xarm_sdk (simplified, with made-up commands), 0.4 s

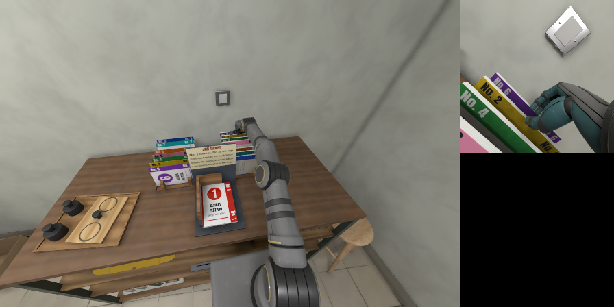R 779 -31 171, 31 0 -95, 95 -1 31, 13, tips 13 26 104, 18 52 105, 4 52 105. Base. Camera 23 145 695, 73 -13 -67, -17 -99 0
arm.set_servo_cartesian([778.6, -31.1, 171.1, 161.8, -0.4, 89.5])
arm.set_gripper_position(139)
arm.move_thumb(13.2, 26.4, 104.1)
arm.move_index(17.5, 52.3, 105.4)
arm.move_middle(3.5, 52.2, 105.2)
base.move(0.0, 0.0, 0.0)

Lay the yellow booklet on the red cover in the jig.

arm.set_servo_cartesian([778.1, -31.7, 145.9, 163.2, -0.3, 89.5])
arm.move_thumb(13.1, 26.7, 104.2)
arm.move_index(17.6, 52.5, 105.4)
arm.move_middle(3.5, 53.0, 105.6)
